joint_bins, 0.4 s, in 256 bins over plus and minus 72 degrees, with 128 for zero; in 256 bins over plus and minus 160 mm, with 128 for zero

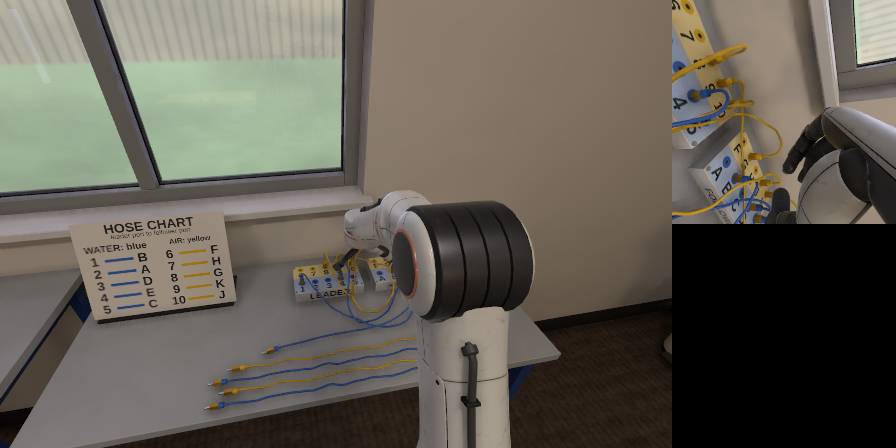R joints 2 21 105 -85 27 37, 735 -146 173, 11 -62 -77, 99 14 3, 10, tips 25 44 154, 25 89 157, 9 61 105, -14 57 94, -30 55 84. Torso joints 469. Base. Camera 29 140 774, 82 -15 -56, -18 -98 0

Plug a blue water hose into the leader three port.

126 116 134 196 122 83 19 128 128 128 128 128 128 128 128 128 128 128 128 128 128 128 128 128 128 128
